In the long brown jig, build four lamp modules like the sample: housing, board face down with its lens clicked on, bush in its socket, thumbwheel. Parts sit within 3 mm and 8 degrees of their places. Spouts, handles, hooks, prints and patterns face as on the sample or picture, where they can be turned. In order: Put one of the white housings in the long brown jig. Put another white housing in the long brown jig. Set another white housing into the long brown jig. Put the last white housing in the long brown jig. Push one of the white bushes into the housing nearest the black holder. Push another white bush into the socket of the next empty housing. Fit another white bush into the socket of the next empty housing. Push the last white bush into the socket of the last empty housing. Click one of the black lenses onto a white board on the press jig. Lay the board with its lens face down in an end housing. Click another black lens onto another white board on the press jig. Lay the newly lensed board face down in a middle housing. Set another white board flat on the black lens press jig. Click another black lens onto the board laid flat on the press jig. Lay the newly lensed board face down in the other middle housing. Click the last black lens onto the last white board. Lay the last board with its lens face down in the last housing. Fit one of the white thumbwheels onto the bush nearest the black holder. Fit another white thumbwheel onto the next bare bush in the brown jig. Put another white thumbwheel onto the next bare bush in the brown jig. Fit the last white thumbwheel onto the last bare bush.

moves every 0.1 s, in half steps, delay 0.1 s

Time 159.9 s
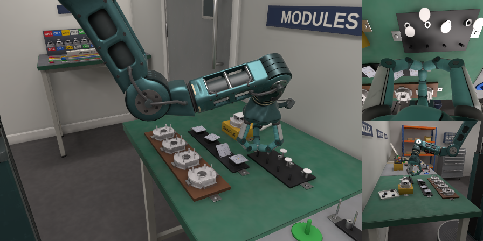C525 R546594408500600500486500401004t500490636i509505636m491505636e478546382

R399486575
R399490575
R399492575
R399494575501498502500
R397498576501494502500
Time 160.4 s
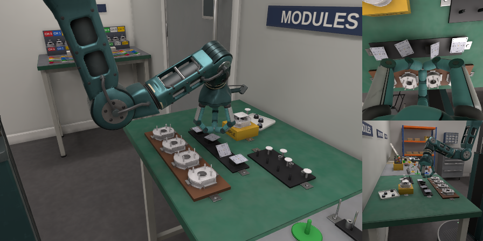C525 R519590428501600499484500401004t500490636i509505636m491505636e459551383

R397502576501494502500
R402504573501494502500
R416514561501494502500
R436524548501494502500
R462526529
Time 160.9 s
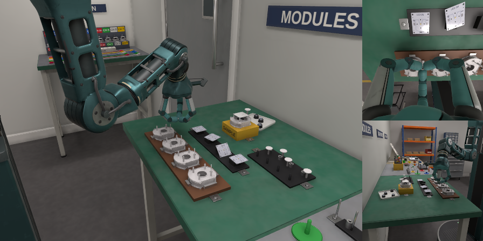C525 R493591447500600499489500401004t500490636i509505636m491505636e450552381

R485522513
R497514503
hold
hold
hold
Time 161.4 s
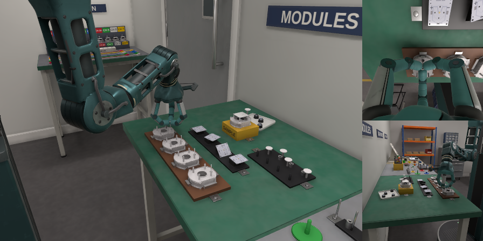C525 R488596451500600500490500400004t500490636i509505636m491505636e449552380

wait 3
R500502500
R500504500
hold
R500502500
hold
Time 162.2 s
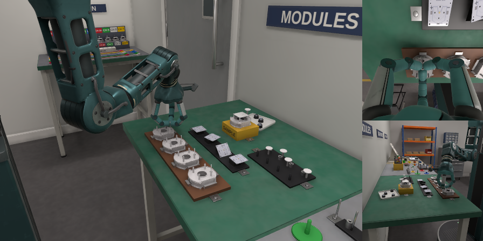C525 R488596451500600500490500400004t500490636i509505636m491505636e449552380

hold
R500502500
hold
R499504498
R500504500
R500504500
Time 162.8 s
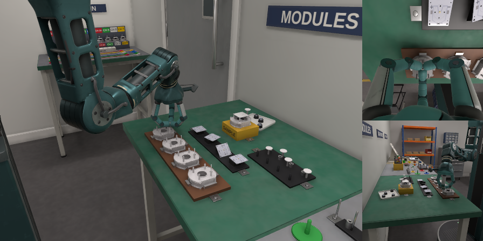C525 R488597451500600500490500400004t500490636i509505636m491505636e449552380

R500502500
hold
R500502500
hold
hold
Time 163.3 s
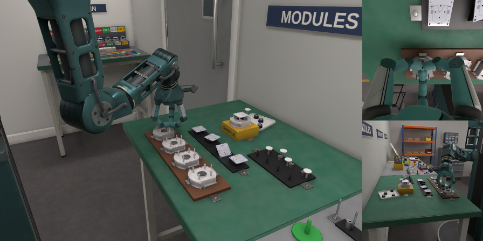C525 R488598451500600500490500400004t500490636i509505636m491505636e449552380

Ri498498498m501499499
Rt500501500i499499500m501500500
Rt500499500i501500500m499500500
Rt500498500i501501500
Rt500498500i502501500m498501500
Rt500497500i502501500m498501500
Ri502501500m498501500
Rt500498500
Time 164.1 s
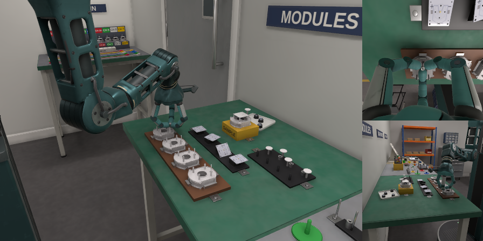C525 R488598451500600500490500400009t500487636i511506636m489506636e449552380

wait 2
R500498500m499500500
R500492500i501500500
R500486500
R500482500
R500482500
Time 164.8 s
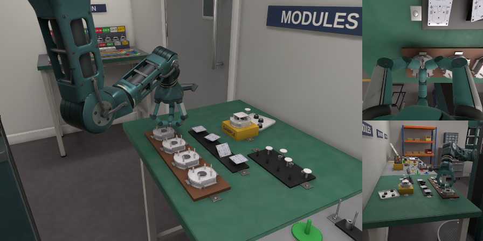C525 R488596451500600500490500400012t500486636i513507636m487507636e449552380

hold
hold
R500500500
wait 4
R500498500t500505500i496498500m504498500
R501498502
Rt500505500i496498500m504498500
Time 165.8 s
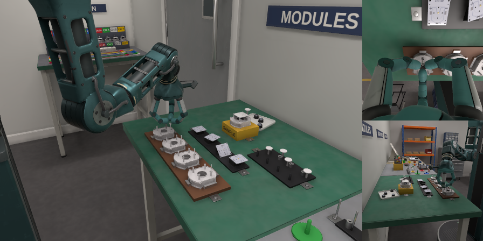C525 R488594451500600500490500400008t500488636i511506636m489506636e449552381

Rt500504500i496498500m504498500
Rt500504500i496498500m504498500
Rt500504500i496498500m504498500
Rt500501499i498499499m502499499
Rt500502498i497499498m502499498
Rm503499498
hold
Rt500503499
R500502500
R500506500
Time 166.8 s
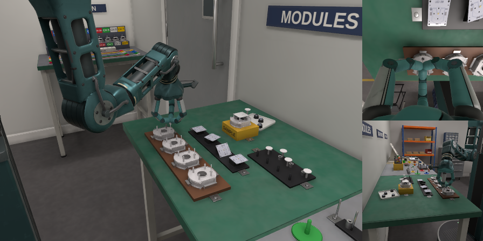C525 R488594451500600500490500400000t500492637i508504637m493504637e449552381

R500512497
R499516496
R499520496
R496526495
R498530494
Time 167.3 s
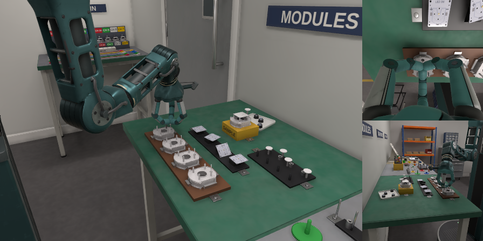C525 R488595451500600501490501400000t500493636i508504636m493504636e449552380

R498534494
R498534494
hold
hold
hold
R496532493
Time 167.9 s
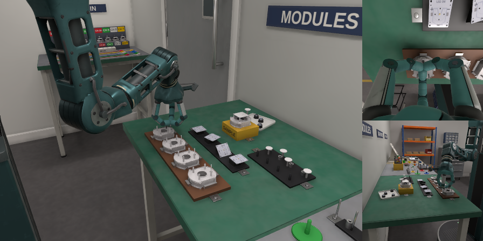C525 R488596451501600502490502400000t500494635i508505635m493504635e449552380

R496536493
R495540491
R495540491
R495538491
hold
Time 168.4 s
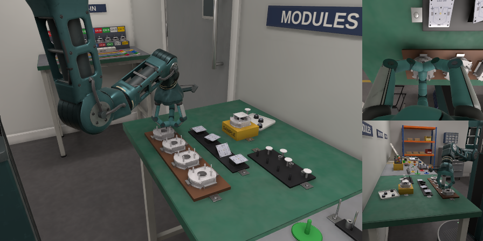C525 R488598451501600502490502400000t500494634i507504634m493504634e449552380

hold
Rt500498502i501501502m499501502
R495534491i501500501
R494538489
R495542488
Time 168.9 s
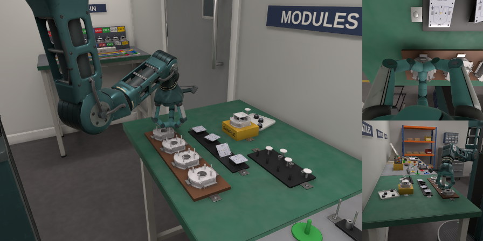C525 R488598451501600502490502400000t500494633i507504633m493504633e449552380

hold
hold
hold
R493536488t500499503
R494540487
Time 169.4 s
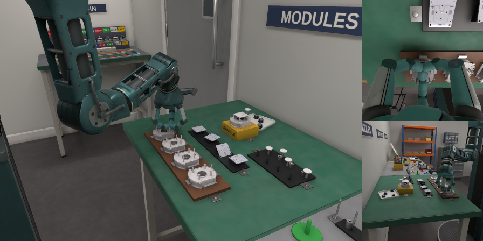C525 R488600451501600502490502400000t500493633i507504633m493504633e448552379

hold
hold
hold
R493534488
R493536488
hold
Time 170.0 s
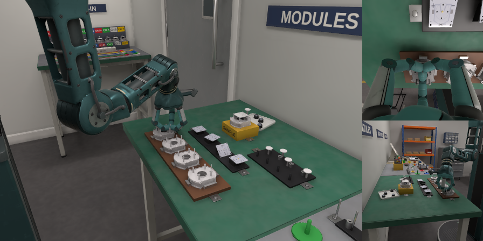C525 R488601451501600502490502400000t500493633i507504633m493504632e448552379

hold
hold
R495518491t500497504i502501504m498501504
R498504494t500496503i503501503m497502503
R500496500t500494503i505503503m495503503
R501494504
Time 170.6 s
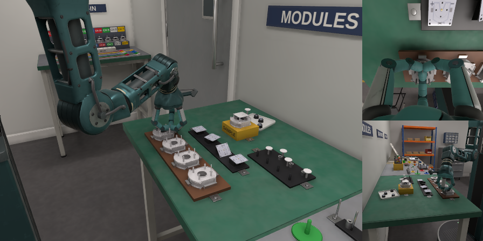C525 R488601450500600500490500400001t500491634i507504634m493504633e448552379

R500494503
R500494500t500498500
R500492500m499501501
R500486500t500499500
R500480500i501501501
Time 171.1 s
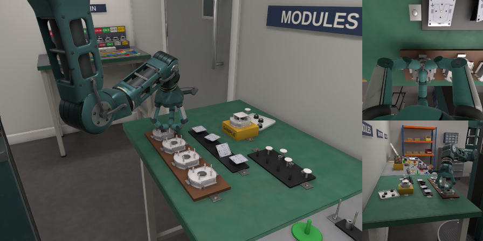C525 R488599451500600500490500400011t500486636i512507636m488507635e449552380

R500476500
R500480500
R500486500
hold
R500498500
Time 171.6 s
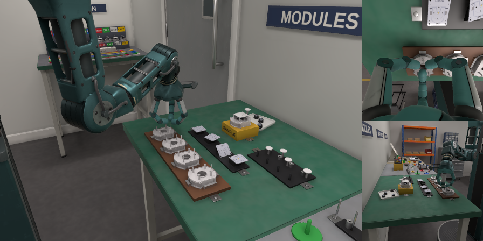C525 R488594451500600500490500400012t500486636i513507637m487507636e449552381

hold
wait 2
R500506500
R500512500
R500520497
R500524497
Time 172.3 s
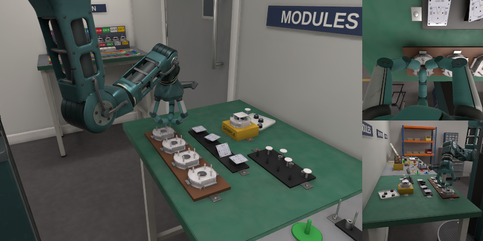C525 R488595451500600500490500400012t500486636i513507637m487507636e449552381

R500526497
R499524498
R500516500
R500508500
hold
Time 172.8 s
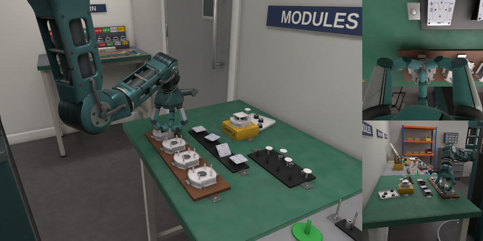C525 R488601450500600500490500400012t500486636i513507637m487507636e448552379

hold
Rt500502501i498499500m502499501
Rt500504501i496498500m504498501
Rt500505500i496498500
Rt500505500i496497500m505497500
Rt500505500i496497500m505497500
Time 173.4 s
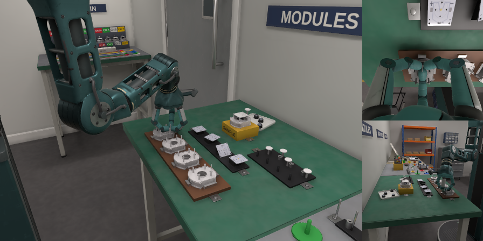C525 R488601450500600500490500400005t500489637i510506637m490506637e448552379

R500502500t500499500i498499500m505497500
Rt500503497i495497496m505497495
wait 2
Rt500505497i494497495
Rm505497496
Rt500505496i493496494m506496495
hold
Rt500506495i492495493m508496494
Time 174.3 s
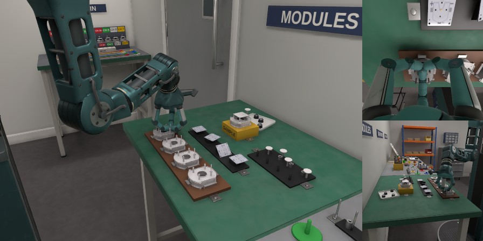C525 R488601450500600500490500400002t500490636i508505637m493504636e448552379

Rt500507496i491494493
R500504503t500507495i490494492m509495493
R501504504
R499504506t500508494i489493491m510494492
R499504506
Rt500509493i488492489m511493491
R499504506
Rt500510493i486492488m512493490
Ri486491487m513492489
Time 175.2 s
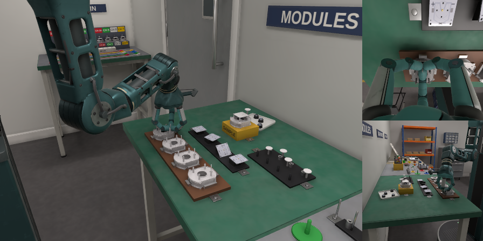C525 R488601451500600500490500400002t500491636i509505636m492504636e449552380

Rt500511492i485491487
Ri485490486m514492488
Rt500512491i484490485m515491487
R501504504
Rt500510493i487492489m512493490
Rt500503498i495497497m505497497
R500500503t500499500i501500500m499500500
R500494500t500498500
R500486497t500497500i502501500m498501500
R500476497t500496500i503502500m496502500
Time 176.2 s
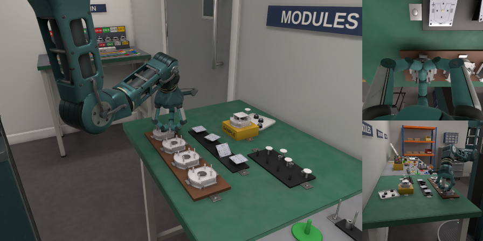C525 R488600451500600500491500400003t500490636i509505636m492505636e449552380

R500472497t500496500i504502500m496503500
R500476497
R499484498
R500492500
hold
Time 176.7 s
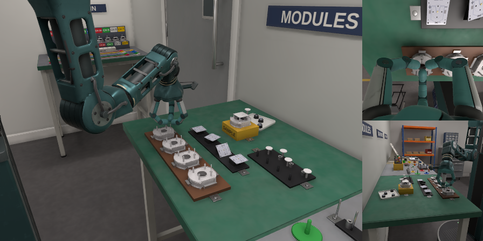C525 R488594450500600500490500400013t500485636i513508637m488507636e449552380

hold
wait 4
R500504500
R500510500
R500518503
R500522503
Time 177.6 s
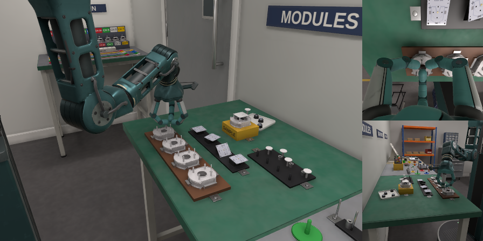C525 R488595450500600500490500400013t500485636i513508637m488507636e449552380

R500518503
R500514500
hold
R500502500
hold
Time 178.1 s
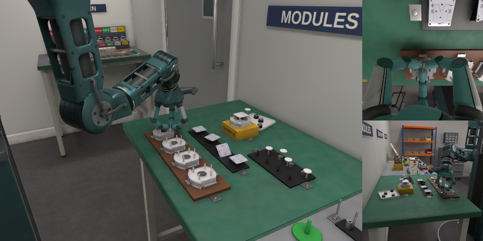C525 R488599451500600500490500400013t500485636i513508637m488507636e449552380

hold
Rt500505500i496497500m504498500
hold
Rt500505500i495497500m504498500
Rt500504500i495497500m504498500
Rt500504500i495497500m504498500
Rt500504500m504498500
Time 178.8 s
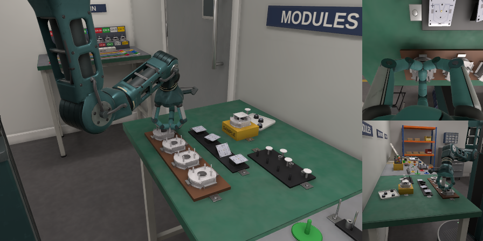C525 R488599451500600500490500400002t500491636i508505637m492505636e449552380

Rt500500499i499499498m501499498
Rm501499498
hold
hold
hold
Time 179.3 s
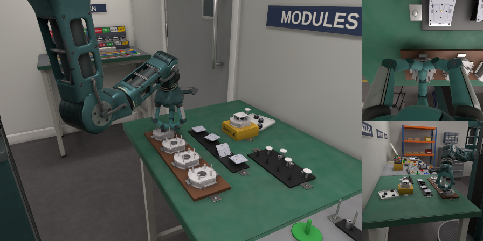C525 R488599451500600500490500400000t500492636i507504637m493504636e449552380

hold
R502504499
R502510499m500499500
R499514498
R497518497
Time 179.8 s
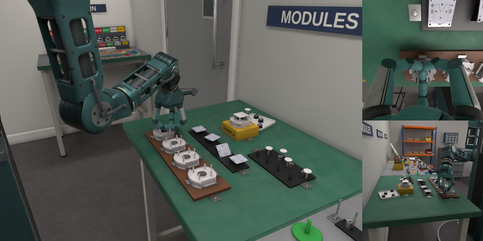C525 R488600451500600500490500400000t500491636i507504636m493504636e449552380

R497524497
R497528497
R497528497
hold
hold
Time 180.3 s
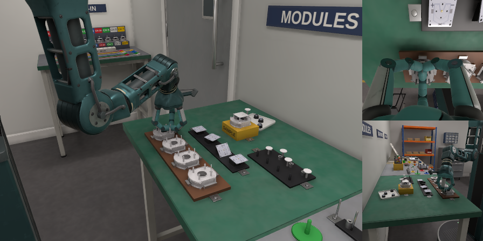C525 R488601451501600502490502400000t500491634i507504634m492504634e448552379

R497528497t500497503i502501502m498501503
R496528495i501501502m499501502
R496528495t500497503
hold
hold
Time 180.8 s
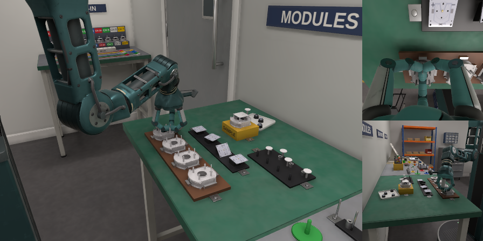C525 R488602451501600502490502400000t500492632i507504633m493504632e448552379

hold
R496524495
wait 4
R497512497t500496504i503502503m498501504
R499500498t500497503m497502503
R500496500t500495503i506503503m495503503
R500494500
Rt500497501
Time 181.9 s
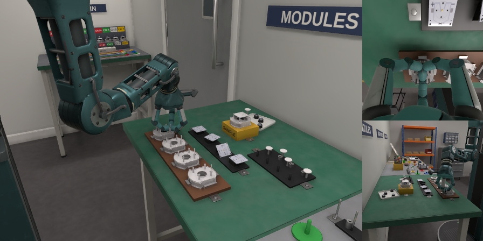C525 R488601450500600500490500400003t500490634i508505635m492505634e448552379

R500496500
R501492502t500499501m499501501
R501484502t500499501
R500476500
R500474500
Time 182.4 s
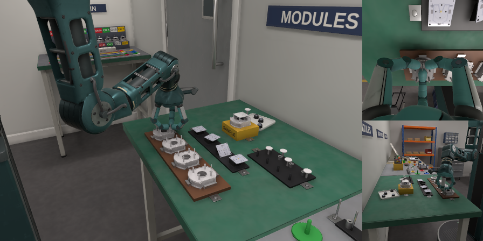C525 R488599451500600500490500400012t500486636i512507636m488507636e449552380

R498478501
R498484501
hold
R502498499
hold
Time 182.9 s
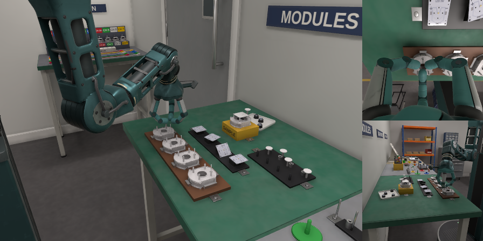C525 R488594451500600500490500400012t500485636i512507636m487507636e449552381

hold
hold
R500506500
R500512500
R500520500
R500526500
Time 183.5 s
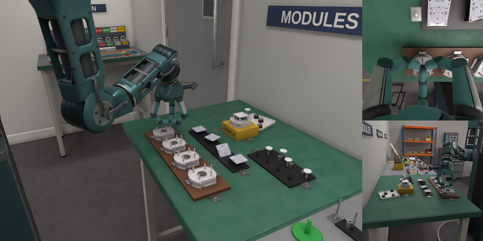C525 R488595451500600500490500400012t500485636i512507636m487507636e449552381

R500522500
R499516498
hold
hold
hold
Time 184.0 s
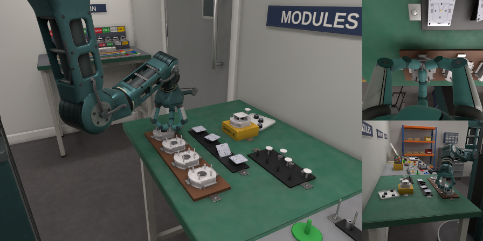C525 R488600450500600500490500400012t500485636i512507636m487507636e449552380

R503500500t500505500i496498500m504498500
hold
Rt500505500i496498500m504497500
Rt500505500i496498500m504497500
Rt500505500i496498500m504497500
Rt500504500i496498500m504497500
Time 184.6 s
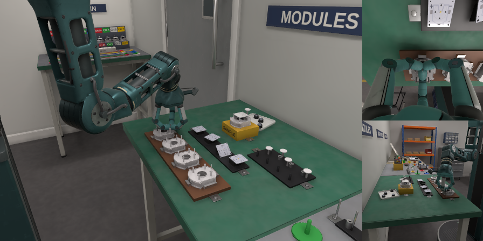C525 R488600450500600500490500400000t500492637i508504637m492504637e449552380

Rt500501499i499500499m502499498
hold
hold
hold
R500504500
R500506500
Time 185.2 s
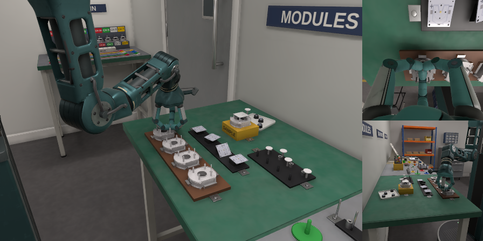C525 R488600450500600500490500400000t500493637i507504636m492504637e449552380

R499510498
R499514498
R497520497
R498526494
R498530494
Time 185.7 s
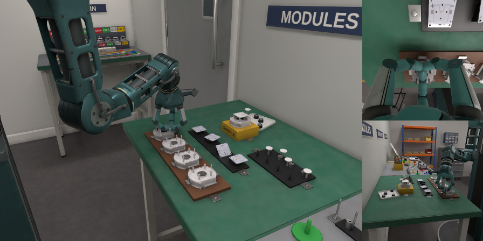C525 R488601451500600501490501400000t500493635i507504635m492505636e449552380

R498532494
R498532494
hold
hold
R496530493
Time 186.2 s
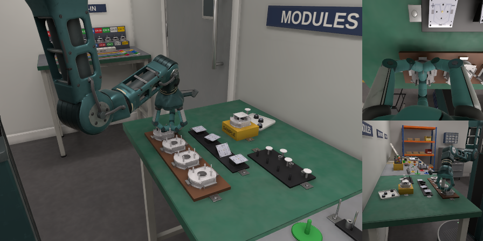C525 R488602451501600502491502400000t500493634i507504634m493504634e448552379

hold
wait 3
R498516494t500500501i500500501m501500501
R497504497t500501500i499500500m501500500
R499498498t500498500i501501500m499501500
R500494500t500497500i502501500m498501500
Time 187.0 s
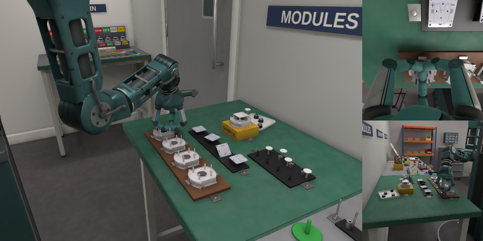C525 R488601451500600500491500400000t500493634i507504634m493504634e448552379

Rt500496500i503502500m497502500
R500496500t500497500
R500492500t500497501i503501501m498501501
R501484502t500497502i502501502m498501502
R501476502i502501502m498501502
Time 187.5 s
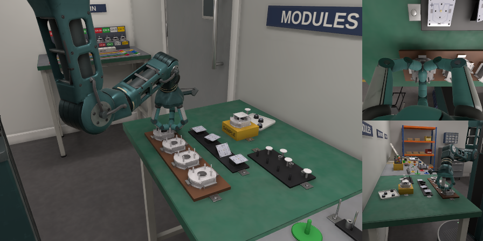C525 R488600450500600500490500400007t500488634i510506634m490506634e449552380

R500472500t500498501i502501502m498501501
R499476498
R499484498
R500492500
hold
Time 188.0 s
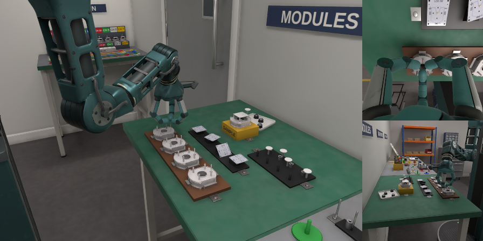C525 R488594450500600500490500400012t500486636i512507636m488507636e449552380

hold
hold
hold
R500488500
R500476500
R500472500
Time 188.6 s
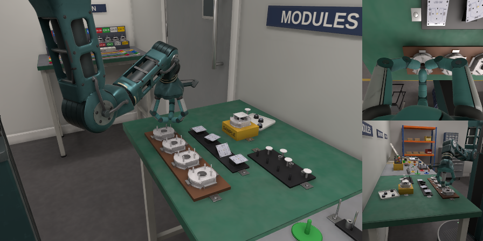C525 R488592450500600500491500400012t500486636i512507636m488507636e449552381

R500474500
R500482500
hold
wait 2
Rt500497503i503502503m497502503
Rt500482513i515509513m485509513
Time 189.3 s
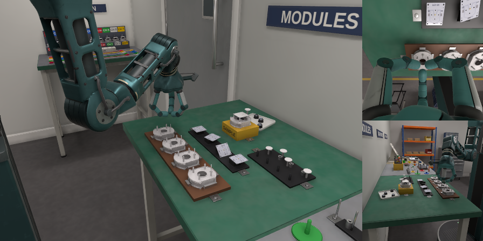C525 R488588450500600500490500400012t500486636i512507636m488507636e450552382

Rt500460518i537521518m463521519
Rt500445513i547527513m453527513
Rt500450503i542524504m458524504
Ri528516498m472516498
Rt500487497i514508497m486508497
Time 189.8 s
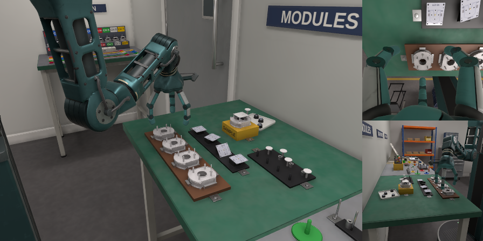C525 R488588450500600500490500400121t500429655i559534655m441534655e450552382

Rt500496499
Rt500498500
hold
hold
R500478500t500509500i495497500m505497500
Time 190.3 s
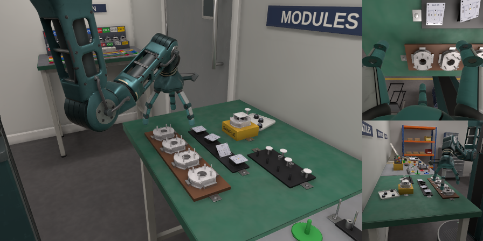C525 R488588450500600500490500400148t500415653i573542653m427542652e450552382

R500460500t500512500i490494500m510494500
R500468500t500511500i490494500m510494500
R500488500t500508500i491495500m510494500
Rt500506500i491495500m510494500
Rt500505500i490494500m510494500
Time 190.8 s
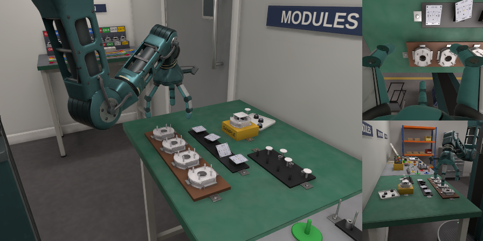C525 R488582450500600500490500400127t500428653i562536653m438536653e452552384

Rt500505500i490495500m510494500
Rt500507500i490494500m510494500
Rt500508500i490494500m510494500
Rt500508500i490494500m510494500 B502500496
Rt500508500i490494500m510494500 B507500485
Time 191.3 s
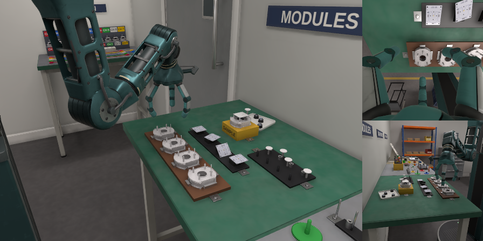C525 R488582450500600500490500400095t500439653i546527653m455526653e452552384

Rt500509500i490494500m510494500 B513500471
Rt500509500i489494500m511494500 B519499457
R506502500t500510500i489494500m511494500 B524499446
Rt500512500i489494500m511494500 B529498437
Rt500512500i489494500m511494500 B532498430
